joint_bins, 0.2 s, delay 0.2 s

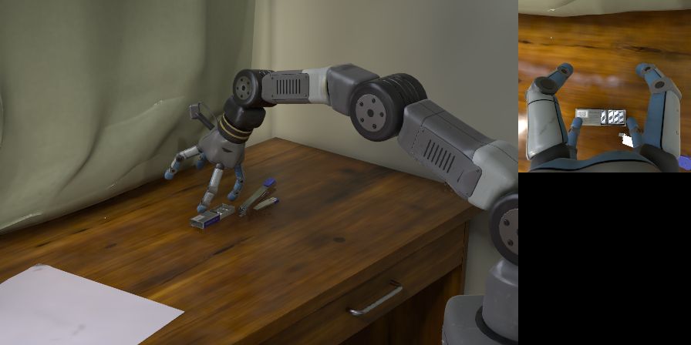R joints 47 60 41 12 49 121, 481 -445 55, 45 -25 -86, -89 -16 -42, 111, tips 0 -62 123, 62 0 123, 0 62 124, -62 0 124. Torso joints 47. Camera 437 1030 631, -4 -94 -35, -100 4 -1

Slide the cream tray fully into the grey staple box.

128 131 125 128 128 129 251 128 126 128 130 128 128 128 130 128 126 128 128 128
